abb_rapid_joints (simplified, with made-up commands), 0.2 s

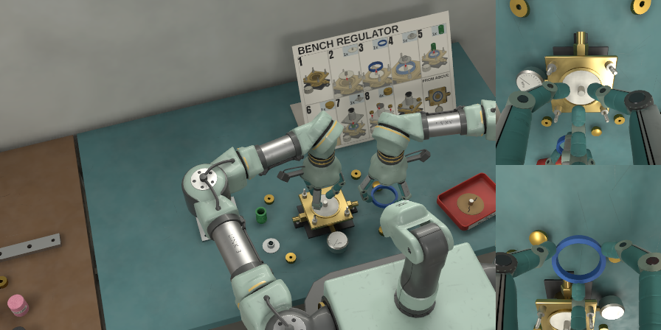R joints 95 35 -99 111 -119 99 74, 460 -146 67, 0 0 -100, -87 49 0, 60, tips 0 -38 147, 33 19 146, -33 20 146. L joints 92 16 -89 97 -125 112 75, 476 13 103, 0 0 -100, 87 49 0, 25, tips 0 21 147, 18 -10 147, -18 -10 146. Torso joints 296. Base. Camera -473 340 1523, 61 -10 -79, -26 -96 -7
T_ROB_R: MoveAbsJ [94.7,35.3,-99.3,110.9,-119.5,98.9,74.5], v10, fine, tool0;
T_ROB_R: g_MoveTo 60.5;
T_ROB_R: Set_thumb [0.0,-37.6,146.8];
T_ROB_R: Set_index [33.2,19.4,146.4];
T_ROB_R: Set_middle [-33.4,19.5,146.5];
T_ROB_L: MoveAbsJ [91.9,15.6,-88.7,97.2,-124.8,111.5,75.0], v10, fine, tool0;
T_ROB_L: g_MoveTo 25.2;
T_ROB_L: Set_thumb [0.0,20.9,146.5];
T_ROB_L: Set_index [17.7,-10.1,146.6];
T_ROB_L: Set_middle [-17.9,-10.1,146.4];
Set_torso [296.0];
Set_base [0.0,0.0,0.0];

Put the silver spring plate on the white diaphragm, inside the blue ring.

T_ROB_R: MoveAbsJ [97.5,26.4,-96.8,105.4,-116.5,102.6,76.4], v300, fine, tool0;
T_ROB_R: g_MoveTo 45.5;
T_ROB_R: Set_thumb [0.0,-31.4,145.7];
T_ROB_R: Set_index [25.7,15.4,144.7];
T_ROB_R: Set_middle [-25.9,15.5,144.8];
T_ROB_L: MoveAbsJ [91.9,24.6,-88.7,106.0,-124.4,111.6,74.9], v300, fine, tool0;
T_ROB_L: g_MoveTo 25.6;
T_ROB_L: Set_thumb [0.0,21.1,146.5];
T_ROB_L: Set_index [17.9,-10.3,146.5];
T_ROB_L: Set_middle [-18.1,-10.3,146.4];
Set_base [-0.1,0.0,0.0];
